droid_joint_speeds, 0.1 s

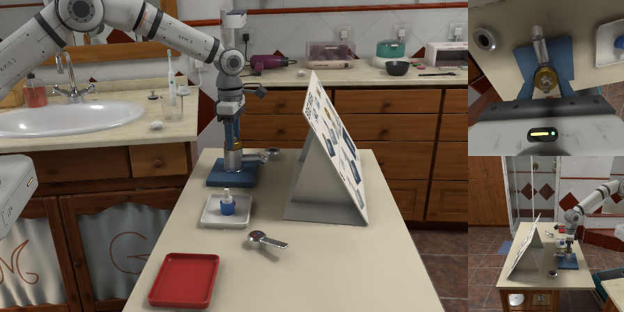R joints -12 51 69 0 60 -144, 721 136 107, 0 0 -100, -42 -91 0, 46. Torso joints 487. Camera 589 -966 533, 11 91 -39, 99 -14 -4

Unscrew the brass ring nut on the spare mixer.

[0.01, -0.01, 0.02, 0.00, -0.01, -0.98, 0.45, 0.000]
